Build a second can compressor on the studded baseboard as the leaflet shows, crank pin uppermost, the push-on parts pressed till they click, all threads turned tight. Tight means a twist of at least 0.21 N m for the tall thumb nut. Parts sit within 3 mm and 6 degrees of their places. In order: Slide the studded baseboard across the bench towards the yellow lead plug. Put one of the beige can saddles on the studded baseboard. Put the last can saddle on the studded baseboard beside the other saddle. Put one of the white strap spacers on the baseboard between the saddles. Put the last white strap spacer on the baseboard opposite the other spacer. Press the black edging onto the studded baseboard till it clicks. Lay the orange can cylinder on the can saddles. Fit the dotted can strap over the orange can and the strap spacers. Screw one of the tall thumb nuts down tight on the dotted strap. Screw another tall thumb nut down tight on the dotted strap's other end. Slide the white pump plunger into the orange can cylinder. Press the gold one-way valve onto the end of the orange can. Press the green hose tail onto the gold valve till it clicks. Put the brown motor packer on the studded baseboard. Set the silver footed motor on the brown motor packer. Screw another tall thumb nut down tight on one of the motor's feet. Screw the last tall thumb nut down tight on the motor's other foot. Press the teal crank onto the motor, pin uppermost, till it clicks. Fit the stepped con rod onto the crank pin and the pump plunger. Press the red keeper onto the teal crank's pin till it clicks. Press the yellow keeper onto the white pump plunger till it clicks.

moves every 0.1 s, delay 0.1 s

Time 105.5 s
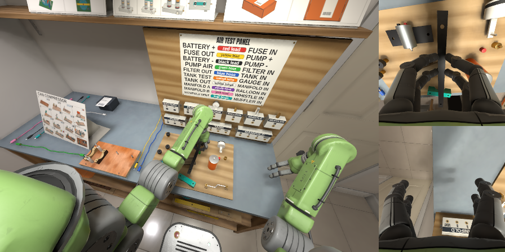C548 R609652310507599509401506514126t518426647i518574647m482574647r482426647e563626250 L507663355500600501592500461011t518513646i518486646m482486646r482513646e470610287

L435487494499521501500
L435489493499521501500
L435491492499521501500
L435493492499522501500
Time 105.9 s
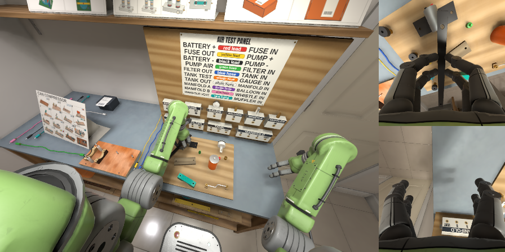C548 R610651310507599509401506514126t518426647i518574647m482574647r482426647e563625250 L481656353501600501577500436011t518513646i518486646m482486646r482513646e460612280

L435494491500522501500
L434495489500522501500
L435497487499522501500
L435498486499522502500
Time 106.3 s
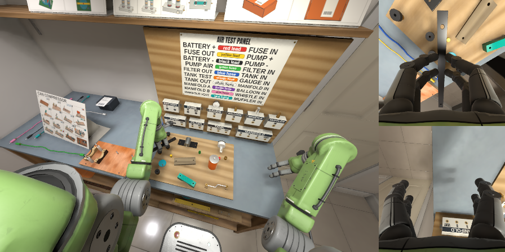C548 R610651310507599509401506514126t518426647i518574647m482574647r482426647e563625250 L455653350501600501553500415011t518513646i518486646m482486646r482513646e452613275

L435498485500522502500
L436499484500521501500
L437500483499521501500
L436501481499520501500
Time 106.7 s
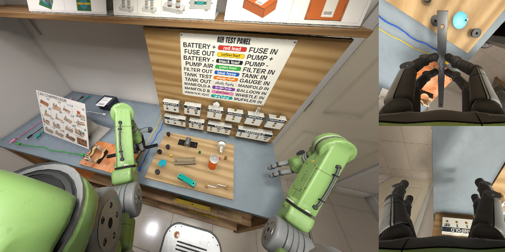C548 R610651310507599509401506514126t518426647i518574647m482574647r482426647e563625250 L428653344501600501524501403011t518513646i518486646m482486646r482513646e446615273

L437503480500520501500
L437504479500519501500
L439507478500518501500e480506503
Re500499501 L440512476500517501500e480505501
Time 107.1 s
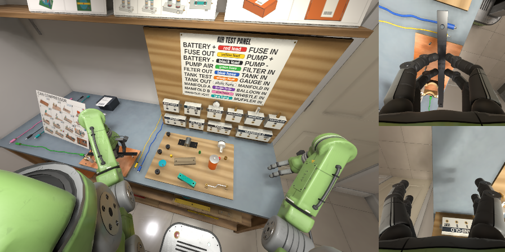C548 R610651310507599509401506514126t518426647i518574647m482574647r482426647e563625250 L402654336501600500496500400011t518513646i518486646m482486646r482513646e438618274

L452523479500514501500
L470538486500509501500e493517496
L486544492500504502500
L495537495
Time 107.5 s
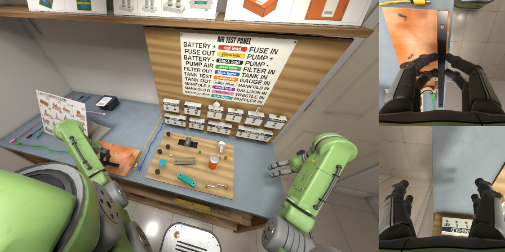C548 R610651310508599509401506514126t518426647i518574647m482574647r482426647e564625250 L383664329502600500476500403011t518513646i518486646m482486646r482513646e432622274

L499523498
L501510499
hold
hold
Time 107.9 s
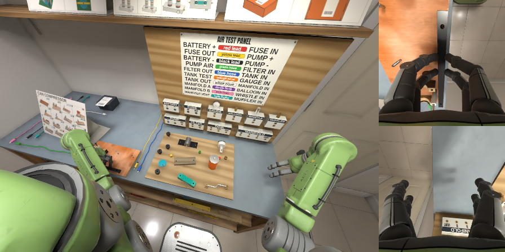C548 R610651310508599509401506514126t518426647i518574647m482574647r482426647e563625250 L381675328500600500475500403011t518513646i518486646m482486646r482513646e433627272

hold
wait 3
L501499498
hold
hold
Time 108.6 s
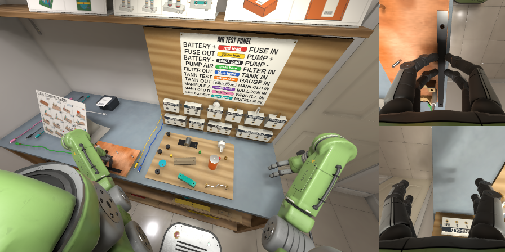C548 R610651310508599509401506514126t518426647i518574647m482574647r482426647e563625250 L382675328500600500475500403011t518513646i518486646m482486646r482513646e433627272

hold
L500500499
L500502499
L500504499
L500504498500501500500
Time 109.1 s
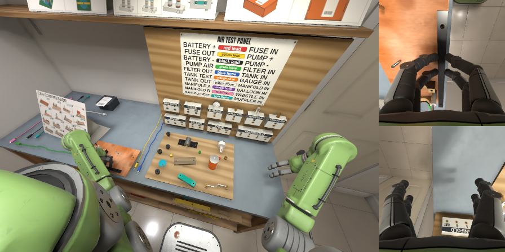C548 R610651310508599509401506514126t518426647i518574647m482574647r482426647e563625250 L382675328500600500476500403011t518513646i518486646m482486646r482513646e433628272

L500504498
L500504499
L500504499
L500505499
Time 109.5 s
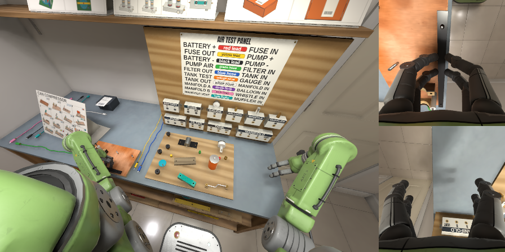C548 R610651310508599509401506514126t518426647i518574647m482574647r482426647e563625250 L382678327500600500475500403011t518513646i518486646m482486646r482513646e433628272

L500505499
L500504499
L500503499
hold
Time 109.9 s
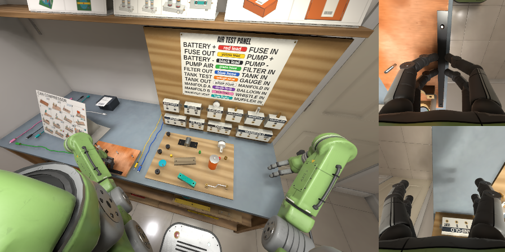C548 R610651310508599509401506514126t518426647i518574647m482574647r482426647e563625250 L381680327500600500475500403011t518513646i518486646m482486646r482513646e433629272

hold
Lt500496499i500507498m500507498r500494498
Lt500501500i500501500m500501500r500499500
L501501499i500499500m500499500r500501500
Lt500501500i500498500m500498500r500501500
Lt500502500i500498500m500498500r500502500
Li500498500m500498500
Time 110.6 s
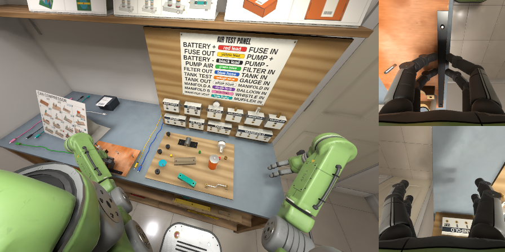C548 R610651310508599509401506514126t518426647i518574647m482574647r482426647e563625250 L381680327500600500475500403014t518515646i518484646m482484646r482515646e433630272

Li500498500
Lm500498500
L500495499i500498500m500498500
L500487499i500498500m500498500
L500485499t500501500i500499500r500501500
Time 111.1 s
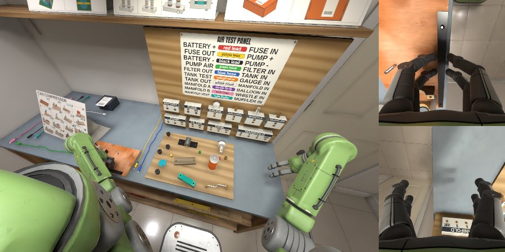C548 R610651310508599509401506514126t518426647i518574647m482574647r482426647e563625250 L382679327500600500475500403018t518516646i518482646m482482646r482516646e433629271

L500491499t500502500
L500497499i500500501m500500501r500502500
hold
hold
L494500501t500495500i500505500m500505500r500496500
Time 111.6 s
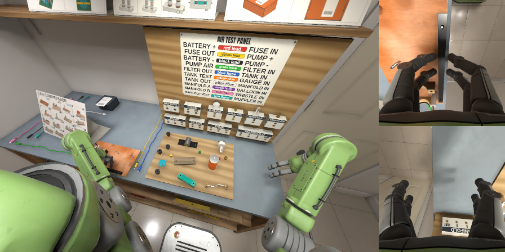C548 R610651310508599509401506514126t518426647i518574647m482574647r482426647e563625250 L381676327500600500475500403021t518518646i518481647m482481647r482518646e433628272

L488499503m500506500
L485499504i500505500r500496500
L484499503t500495500i500505500m500506500r500496500
L484500503i500505500m500506500r500496500
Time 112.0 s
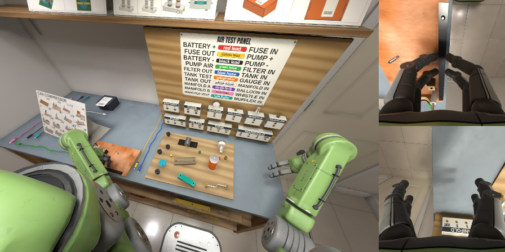C548 R610651310508599509401506514126t518426647i518574647m482574647r482426647e563625250 L377676329500600500475500403012t518513646i518486647m482486647r482514646e430627274

L486499503t500496500i500505500m500506500r500496500
L492500501t500495500i500505500m500506500r500495500
L498501500i500505500r500495500
L501503499t500496500i500505500r500495500
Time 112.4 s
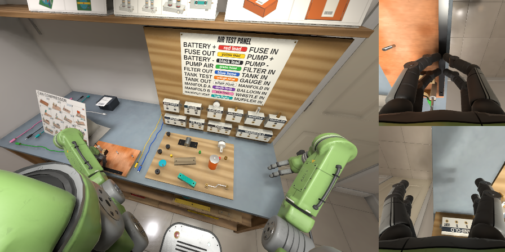C548 R610651310508599509401506514126t518426647i518574647m482574647r482426647e564625250 L372676330500600500475500403001t518508646i518491647m482493647r482510646e426626277

L501505499t500499500i500503499m500503499r500498500
L500506499t500495498i500508496m500509496r500493497
L500507498i500507497m500507497r500494497
L500509498t500492496i500511495m500511495r500490495
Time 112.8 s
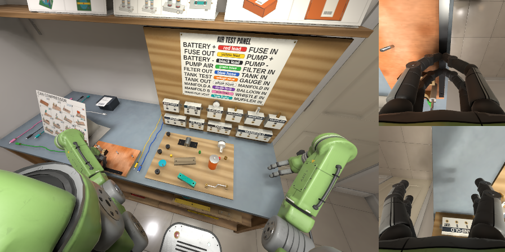C548 R610651310508599509401506514126t518426647i518574647m482574647r482426647e563625250 L372677330500600500475500403000t518506647i518494647m482495647r482508647e426627277

L500512499t500490495i500515493m500515492r500486493
Lm500515493
L500510498r500487494
L500506498i500514494
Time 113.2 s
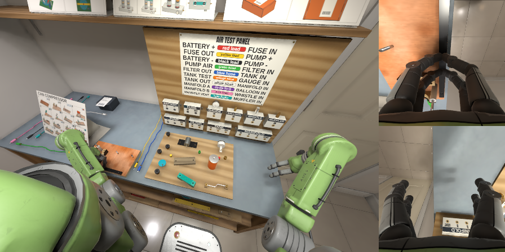C548 R609652310507599509401506514126t518426647i518574647m482574647r482426647e563625251 L371678331499600501475500403000t519506646i518495646m482496646r482507646e425627278

L500502498
L500501498
hold
hold
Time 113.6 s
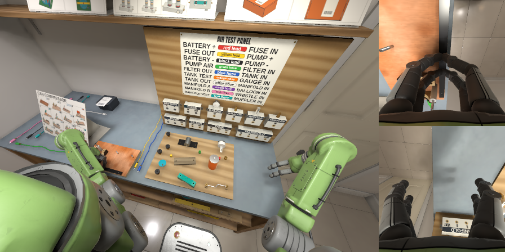C548 R610651310508599509401506514126t518426647i518574647m482574647r482426647e563625250 L372678330500600500475500403000t519506646i518495646m482496646r482507646e426627277

hold
L500487501t500491496m500513493
L501473506501501501500t500501499i500503497m500502497r500498497
L510463515502502502500t500520501i500482501m500481501r500518501
